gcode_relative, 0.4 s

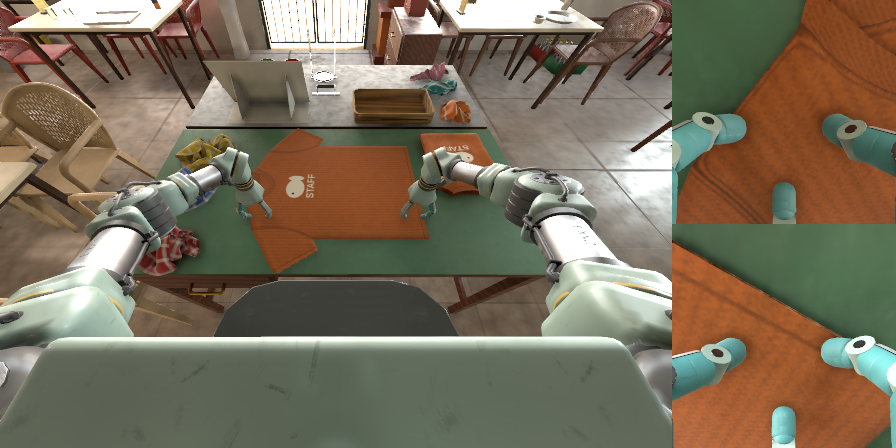R 581 -291 818, 0 0 -100, -100 0 0, 59, tips 0 -38 147, 32 18 146, -32 19 146. L 583 290 818, 0 0 -100, 100 0 0, 60, tips 0 38 147, 33 -19 146, -33 -19 147. Base. Head 0 58. Camera 97 0 1512, 53 0 -85, 0 -100 0

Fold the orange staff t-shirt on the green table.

T1 G91 G1 X-0.4 Y-0.2 Z-3.4 A0.0 B0.0 C0.0 S59.4
T2 G91 G1 X-0.5 Y0.1 Z-3.5
